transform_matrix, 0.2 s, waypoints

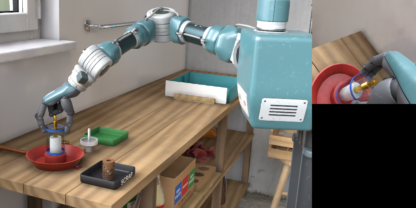R 602 -121 106, 2 0 -100, 100 1 2, 45, tips 15 17 124, 23 77 125, 6 77 125, -10 43 56, -22 41 51. Base. Camera 306 1106 502, 1 -97 -25, -100 -2 4
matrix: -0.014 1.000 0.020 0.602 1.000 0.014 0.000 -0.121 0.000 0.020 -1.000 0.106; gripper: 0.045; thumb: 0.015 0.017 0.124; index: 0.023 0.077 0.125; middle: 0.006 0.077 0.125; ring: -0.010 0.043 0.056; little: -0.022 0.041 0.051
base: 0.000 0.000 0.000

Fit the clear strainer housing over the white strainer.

matrix: -0.027 1.000 0.010 0.602 1.000 0.027 -0.006 -0.121 -0.007 0.010 -1.000 0.100; gripper: 0.046; thumb: 0.015 0.016 0.124; middle: 0.006 0.078 0.125; ring: -0.011 0.042 0.056; little: -0.021 0.041 0.051
base: 0.000 0.000 0.001
